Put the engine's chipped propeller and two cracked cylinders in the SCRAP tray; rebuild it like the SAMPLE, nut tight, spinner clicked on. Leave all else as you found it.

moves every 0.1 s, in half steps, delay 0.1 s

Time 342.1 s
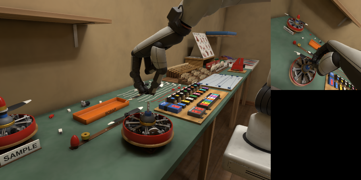C517 R512540380500600500420500560012t521550675i534581677m509585677r486561579l469560572e636470404

R442528579t502514496i499495498m500491496
R444546580t501512496i499496498m500492496
R445546579t501511497i499496499m500491496
R445544579i499497499m500492496l501499500
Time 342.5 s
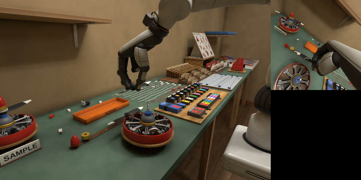C517 R499542397501600500420501560014t521549675i533582676m509585677r485561579l468560572e629470403

R442544579t501510497
R443546578m500492497
R443546578m500493497
R445544579
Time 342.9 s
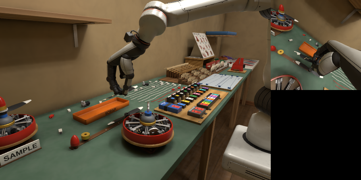C517 R486552414501600499420501560014t521549675i533582677m509585677r485561579l469559572e617472404

R446544577
R447544575t501510497
R449540572
R460530555
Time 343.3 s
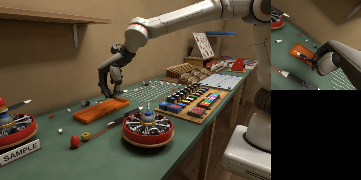C517 R474562431501600500420501560014t521549675i533582677m509585677r485561579l469559572e603477408

R472522539
R486512522
hold
hold
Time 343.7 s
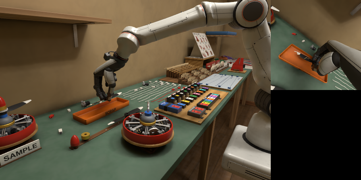C517 R467568440501600500420501560014t521549675i533582677m509585677r485561579l469559572e596480411

hold
hold
hold
R503496499
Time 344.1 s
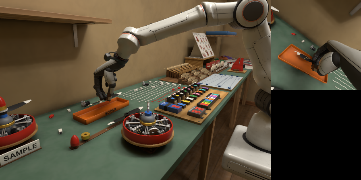C517 R467568440500600500420500560014t521549675i533582677m509585677r485561579l469559572e596480411

hold
R503496499
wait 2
R499520497500502500500
R498542496500504500500
R499548497
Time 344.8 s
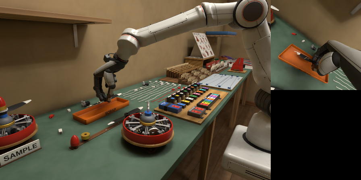C517 R467571439500600500421500561014t521549675i533582677m509585677r485561579l469559572e596481411

R502536501
R503528499t501509498m500492497
R503522499
R503512499
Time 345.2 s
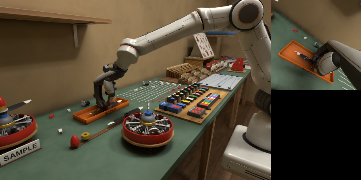C517 R466578439500600500421500562014t521548676i533582677m509585677r485561579l469559572e593482411

hold
hold
Rt501508498i500498500m500495498
Rt500503499i500499500m500498499
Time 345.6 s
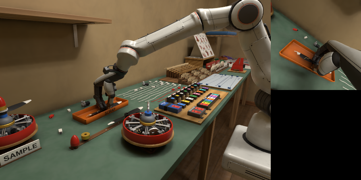C517 R466580439500600500421500562014t521548676i533582677m509585677r485561579l469559572e592482411

R502500501t500499500i500501500m500501500l500500501
Rt500498500m500501500l500500501
Rt500498500i500502500m500502500l501500500
Rl501500500
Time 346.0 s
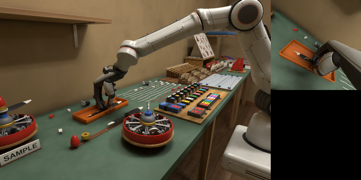C517 R466580439500600500421500562017t521547676i534584677m509585677r485561579l468559572e592482411

R503498502
R503486502t500498500m500503500
R503474502
R503466499m500502500
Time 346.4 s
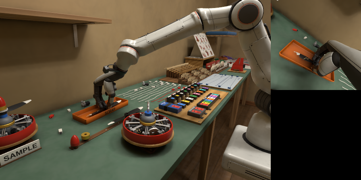C517 R466578439500600500421500562020t521545676i534585677m509587677r485561579l468559572e592482411

R501466498i500501500m500501501r500499502l500499502
R501476498t500499501i500503501m500501501r500497509l501497507
Ri500503501r501498506l500498505
Ri500503501r501496506l502498507
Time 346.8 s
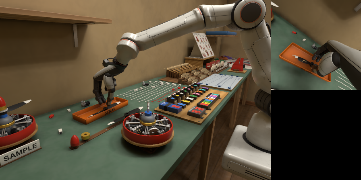C517 R466573439500600500421500562023t521544676i534587678m509589677r485559585l469557577e594481410

Rm500501500r500497505l501499506
R506494499t500497500i500503500m500503500l501499505
R516478486t500492500i500508500m500508500r500500503
R528460471t500487500i500513500m500513500r500501502l501500501
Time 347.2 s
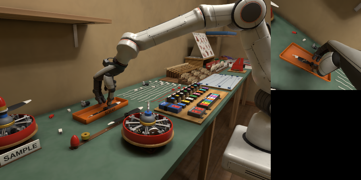C517 R467572439500600500421500562028t521542677i534591678m509591677r486556591l469555583e594481410

R544454450t500484500i500516500m500515500r500501502l501500501
R558456432r500501502
R565458425
R567458422
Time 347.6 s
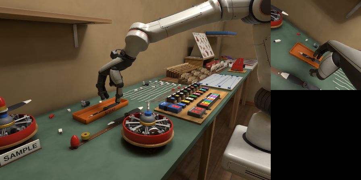C517 R475565429499600500421499562059t521526677i534607678m509607678r486557593l470555585e605476407

R567458422
R565460425
R565458425
R567458422
